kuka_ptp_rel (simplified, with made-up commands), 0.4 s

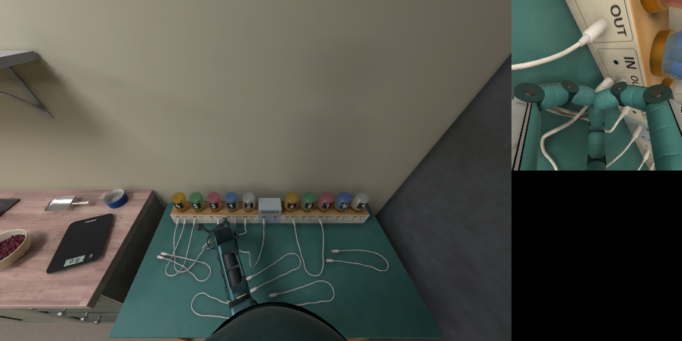R joints -39 6 100 13 -79 69, 469 268 45, 73 5 -68, 53 -66 52, 0, tips 0 -10 138, 4 2 135, -9 5 138. Torso joints 720. Base. Head 17 43. Camera 109 25 801, 70 22 -68, 30 -96 0

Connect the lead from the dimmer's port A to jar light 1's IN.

PTP_REL {A1 0.45, A2 1.10, A3 -2.56, A4 0.88, A5 0.32, A6 -3.63}
GRIP(7.1)
SET_middle({middle_x 1.0, middle_y 0.0, middle_z -0.7})
